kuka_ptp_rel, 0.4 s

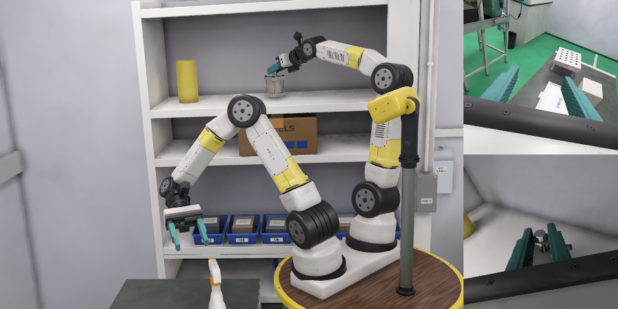R joints -1 -7 0 87 -17 32 8, 650 -246 1487, 93 -8 -36, -8 -100 0, 23. L joints -8 29 -47 116 -45 86 143, 242 483 1093, -87 38 -31, 40 92 0, 70. Camera -943 1264 1709, 76 -60 -25, -63 -77 -6

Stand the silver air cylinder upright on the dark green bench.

R: PTP_REL {A1 -0.17, A2 -0.15, A3 0.03, A4 -1.33, A5 0.34, A6 1.37, A7 -0.41}
R: GRIP(0.0)
